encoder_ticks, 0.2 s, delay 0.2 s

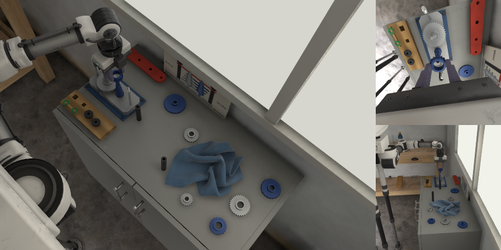R joints -87 92 85 110 -94 -94 66, 640 248 165, 0 0 -100, 100 1 0, 35. Torso joints 663. Base. Camera 292 -294 1081, 37 25 -90, 67 -73 7
1063,3096,3014,3296,983,977,2798,35,663,0,0,2048

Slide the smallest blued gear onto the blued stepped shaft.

1053,3064,3066,3312,1033,1022,2825,0,663,0,0,2048
